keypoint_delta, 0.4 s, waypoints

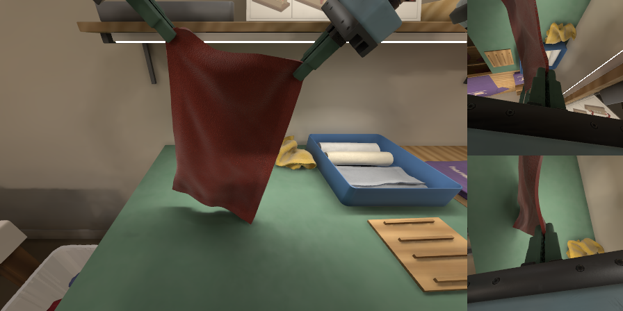R 122 42 348, -53 78 34, 1 -39 92, 3. L -110 -17 356, 57 76 32, 0 -39 92, 3. Base. Head 0 33. Camera 432, 0 54 84, 100 0 0

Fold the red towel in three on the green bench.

R493477518522503524521504515 L497514518500490517500498511
